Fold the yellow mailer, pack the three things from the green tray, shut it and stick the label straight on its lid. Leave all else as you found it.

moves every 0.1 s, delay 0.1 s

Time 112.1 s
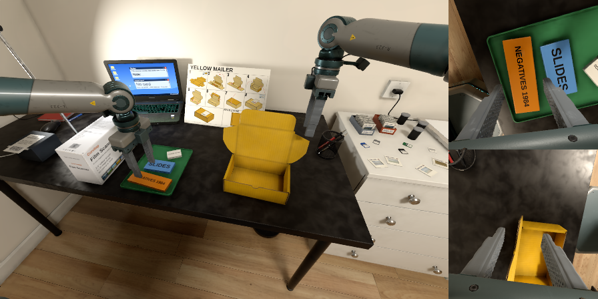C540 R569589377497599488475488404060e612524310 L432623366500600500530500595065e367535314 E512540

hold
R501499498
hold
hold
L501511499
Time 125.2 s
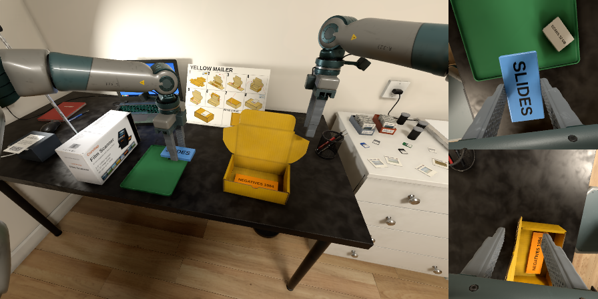C540 R569589377497599488475488404060e612524310 L467614376500600500523500597055e395529334 E512540

L589499471e570493528
L589501472e573494525
L590503475e577498523
L590505478500501499500e580500519
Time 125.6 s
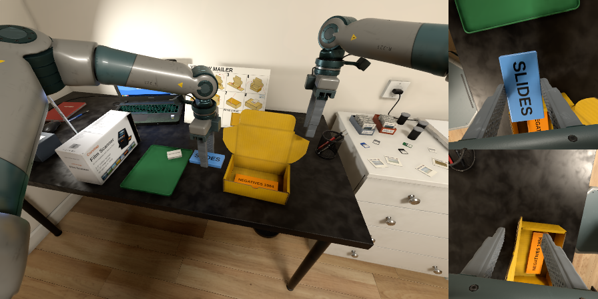C540 R569589377497599488475488404060e612524309 L490614369499600500525500597055e410526340 E512540

L591506480
L589509482
L577517486
L561528491
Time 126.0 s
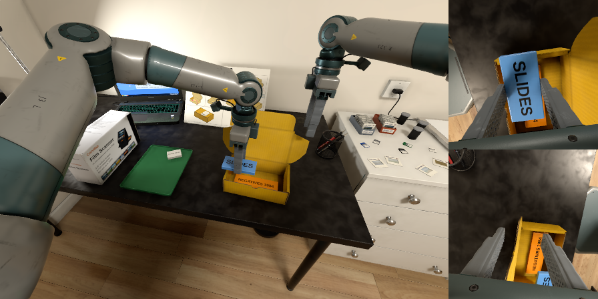C540 R569589377497599488475488404060e612524309 L521617363499600500526500597055e441527346 E512540

L539539497
L521545502
L508543503
L502535502
